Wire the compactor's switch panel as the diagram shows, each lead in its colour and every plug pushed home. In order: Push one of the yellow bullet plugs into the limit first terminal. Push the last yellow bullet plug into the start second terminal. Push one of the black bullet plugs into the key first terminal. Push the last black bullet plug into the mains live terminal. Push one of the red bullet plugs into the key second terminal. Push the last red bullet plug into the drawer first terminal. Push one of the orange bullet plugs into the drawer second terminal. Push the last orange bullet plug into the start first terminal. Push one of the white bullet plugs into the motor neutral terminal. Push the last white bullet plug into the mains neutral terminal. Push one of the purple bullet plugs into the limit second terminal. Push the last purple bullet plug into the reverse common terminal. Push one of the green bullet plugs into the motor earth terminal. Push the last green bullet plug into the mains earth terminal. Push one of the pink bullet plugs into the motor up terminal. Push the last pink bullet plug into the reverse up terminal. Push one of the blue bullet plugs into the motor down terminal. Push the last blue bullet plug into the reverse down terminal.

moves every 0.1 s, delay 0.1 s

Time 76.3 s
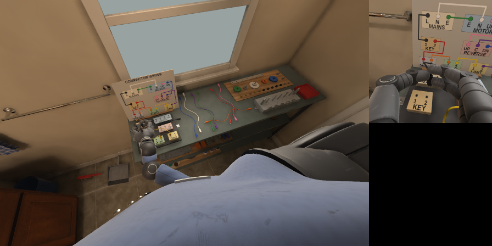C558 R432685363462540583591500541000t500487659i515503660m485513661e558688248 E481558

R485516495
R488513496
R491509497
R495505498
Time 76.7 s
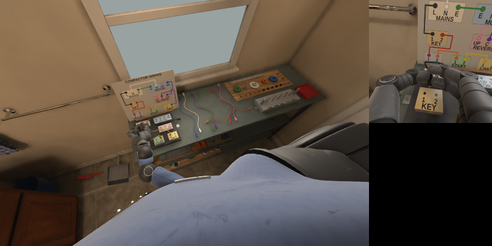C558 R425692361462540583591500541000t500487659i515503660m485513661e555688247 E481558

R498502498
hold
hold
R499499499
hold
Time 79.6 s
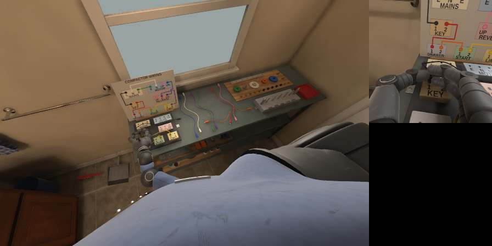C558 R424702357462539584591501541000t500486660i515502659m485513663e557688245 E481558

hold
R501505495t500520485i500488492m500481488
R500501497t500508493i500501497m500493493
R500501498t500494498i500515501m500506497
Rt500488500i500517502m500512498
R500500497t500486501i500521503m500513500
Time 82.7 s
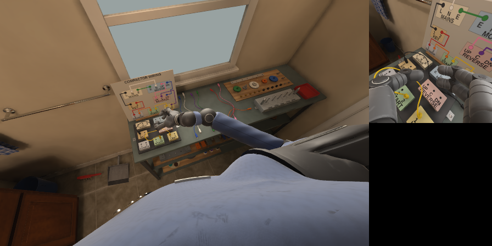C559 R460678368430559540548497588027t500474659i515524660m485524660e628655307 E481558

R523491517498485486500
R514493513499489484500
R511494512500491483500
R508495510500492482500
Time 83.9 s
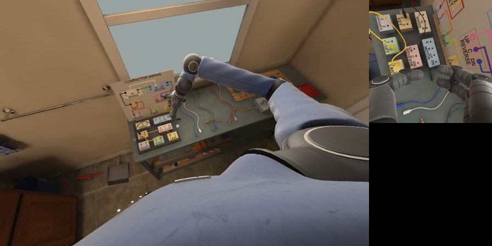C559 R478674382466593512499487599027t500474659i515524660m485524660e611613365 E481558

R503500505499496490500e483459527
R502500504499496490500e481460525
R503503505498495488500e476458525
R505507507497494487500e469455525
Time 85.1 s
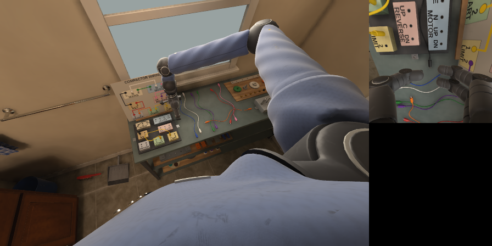C559 R486695391509600502475500597027t500474659i515524660m485524660e578568391 E481558

R500506499e499503500
Re502504499
hold
hold
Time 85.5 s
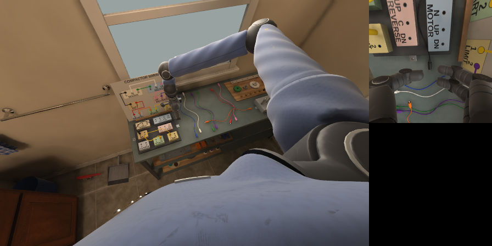C559 R486698391509600502475500597027t500474659i515524660m485524660e577569391 E481558

R499496499500502504500
R498492499499506508500
R499492499499509512500
R498496499498511514500
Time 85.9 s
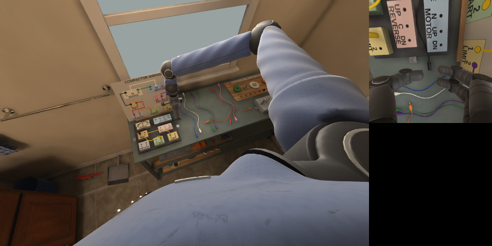C559 R486697391503600501479499598027t500474659i515524660m485524660e583569390 E481558

R498507500498509512500
R498517500499506508500e522514491
R498525499499503505500
R498526499
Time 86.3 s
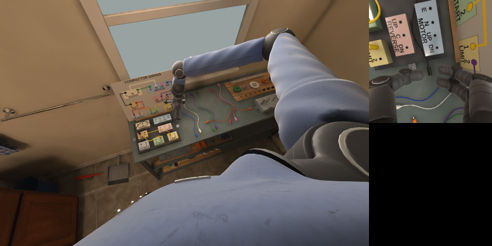C559 R484699391488599499491500600027t500474659i515524660m485524660e595574386 E481558

R499521499
R500512498
R501505498
hold
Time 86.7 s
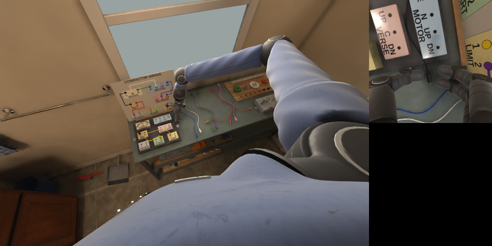C559 R484709391486599499493500600027t500474659i515524660m485524660e596580384 E481558

hold
hold
R500503499500501501500t500504500i500496500m500496500
R501508500500502503500t500505500i500495500m500495500
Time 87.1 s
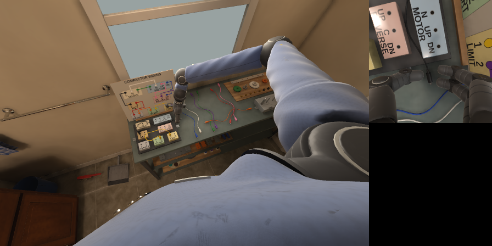C559 R484710391485599499493500600027t500474659i515524660m485524660e596580385 E481558

R501511500i500495500m500495500
R501510499t500503500i500495500m500495500
R499506498500499501500t500503500i500495500m500495500
R499501498500498500500t500503500i500495500m500495500e500499500
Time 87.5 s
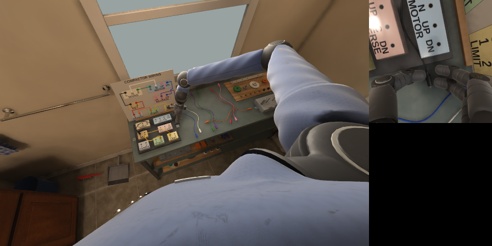C559 R484714392483598499494500600017t500479659i515519660m485518660e597583383 E481558

R500499499501497500500t500500499i500495500m500495500e499497501
R499498499501496500500t500498500i500495500m500495500
R500499499500497500500i500495500m500495500
R499499499500497500500i500495500m500501500
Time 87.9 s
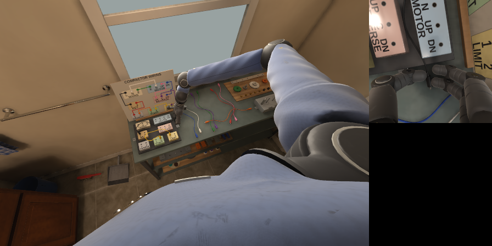C559 R484715391482598499489500599010t500480659i515512660m485512660e597583383 E481558

Rt500502500i500500499m500499500
Rt500505498i500499499m500498499
Rt500506498i500499499m500496499
Ri500498499m500496498
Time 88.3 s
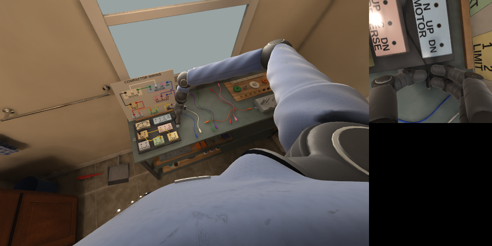C559 R484715391482598498487500599007t500481659i515510659m485511660e597583383 E481558

Ri500498499m500495498
Rt500504498i500497499m500495498
R500498499t500505498m500495498
Ri500497500m500495498
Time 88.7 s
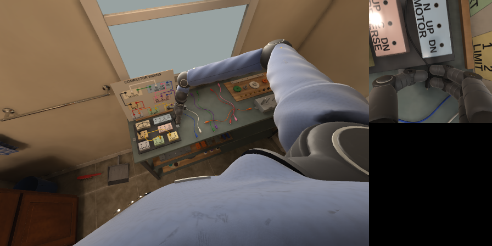C559 R484715391482598498487500599003t500483658i515507658m485510660e597583383 E481558

Rt500506497i500498500m500494498
Rt500507496i500497499
Rt500508496m500493497
Ri500496499m500492497
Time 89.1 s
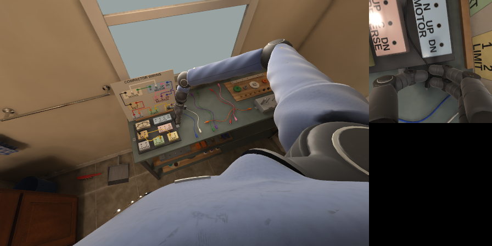C559 R484715392482598498487500599002t500483659i515505659m485509660e597583383 E481558

Rt500509495i500496498
Ri500496498m500491496
Rt500510495i500495498m500490496
hold
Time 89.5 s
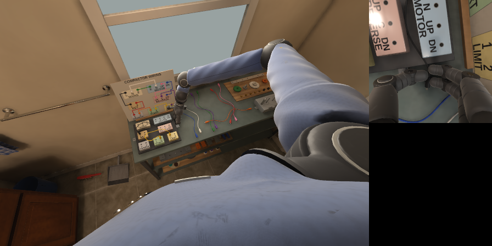C559 R484715392482598498487500599001t500484659i515504659m485509660e597583383 E481558

Rt500512493i500495497m500490495
R499497498
R499494498
R499487499
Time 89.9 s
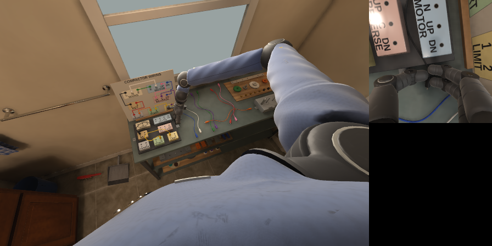C559 R484714391482598498487500599000t500484660i515503658m485509661e597582383 E481558

R498480498500500501500
R493472496499500504500
R485468494499500507500e514489498
R476463491499501512500t500513492i500494497m500488494e518491495
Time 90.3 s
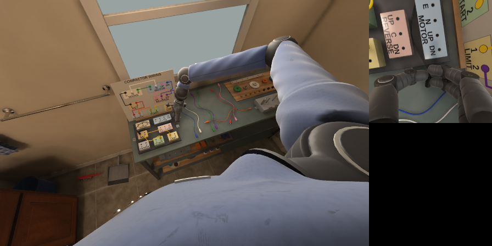C559 R482705391478598497488500599000t500484660i515503658m485509661e600580383 E481558

R468461489499501516500t500512493i500495498m500489495e524498491
R463461486498501519500t500514492i500494497m500487494e525504489
R460461485498501521500t500516489i500492495m500485492e525507488
R459462486498501522500t500517489i500491495m500484492e523510487
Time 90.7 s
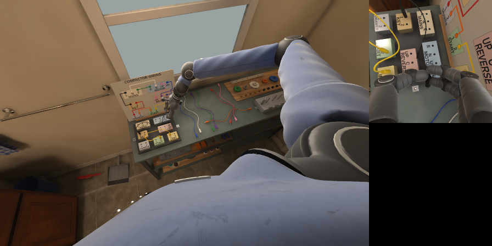C559 R468689386456590496489499599000t500484660i515502658m485509661e608577381 E481558

R458465487498501522500t500518488i500491495m500483491e519515487
R455472488498501522500i500492495e512523488
R451483488498501523500t500519487i500492495m500483491e504531489
R447495490498501523500t500520486m500482490e495538490
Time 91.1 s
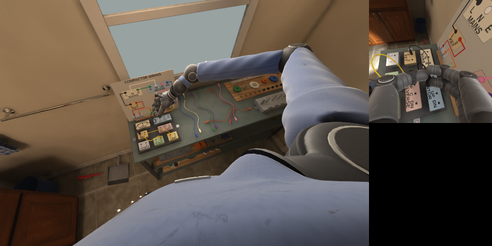C559 R451676382434575495491499600000t500484661i515500658m485509661e613583377 E481558

R443504492498501523500i500491494
R445510494498501520500
R450513493498501517500t500521485i500490494m500481490e475545491
R458515494499501513500e474537493
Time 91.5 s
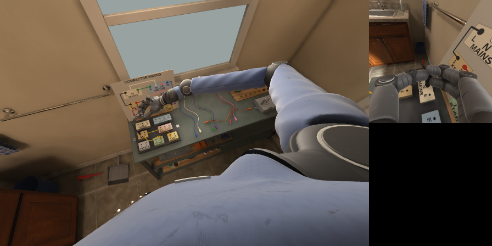C559 R425676378413550493492500600000t500485661i515500657m485509661e606600374 E481558

R469518496500501507500t500522484i500490493m500480489
R481521498500501503500
R490524498t500524483i500489492m500479488
R496523498
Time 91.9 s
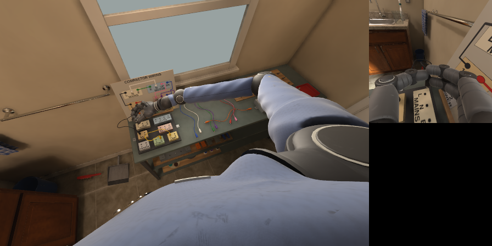C559 R414685377409542493492500600000t500485661i515499658m485508661e596612372 E481558

R497522498t500521485i500491494m500481490e493511496
R497518499t500518487i500493495m500483491e494507498
R498512500t500515490i500496497m500486493e496505498
R498505499t500514490e498503499
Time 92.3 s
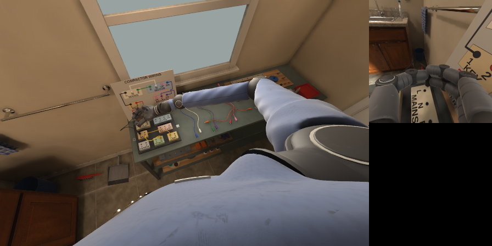C559 R413693377409541493493500600000t500485662i515500658m485508662e593617370 E481558

R499501499
hold
hold
hold
R498507495
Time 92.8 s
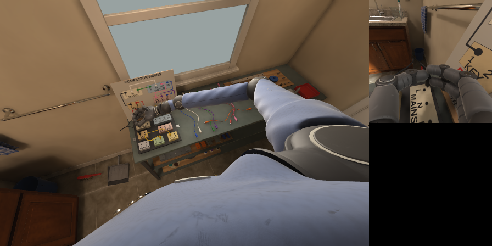C559 R413694377409541493493500600000t500485662i515500658m485508662e592618370 E481558

R496513493
R496512493
R496506497
R498507498t500515490i500495497
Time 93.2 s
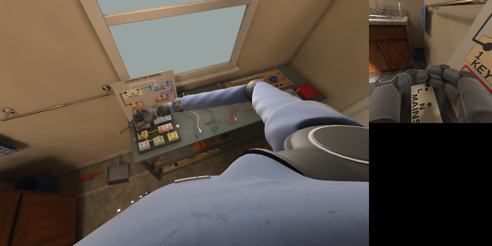C559 R411698376409541493493500600000t500485662i515500658m485508662e591620369 E481558

R498509498500500500500t500517488i500493495m500484492
R500510498t500520486i500491494m500482491
R504512498t500521485i500490493m500481490
R511514497t500523483i500491494m500479489e508502496
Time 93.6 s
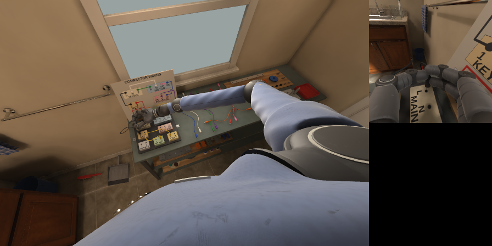C559 R410699376409541494493500600000t500485662i515497657m485509661e589621369 E481558

R518516496t500525481i500491493m500477487e513501495
R522519495
R518512494t500522483i500490493
R514510493t500522483m500473482
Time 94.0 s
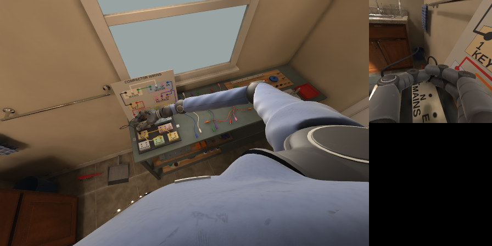C559 R415702376409540494493500600000t500488660i515497657m485512666e593621368 E481558

hold
hold
Rt500517488m500483487
hold
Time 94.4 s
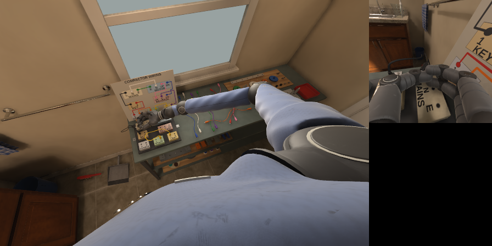C559 R417703375409540494493499600000t500493657i515498656m485501660e595622367 E481558

R501504498t500497502i500507505m500505501
R500499498i500508505m500506501
R500496499i500507504
Rt500505496i500501500m500499497
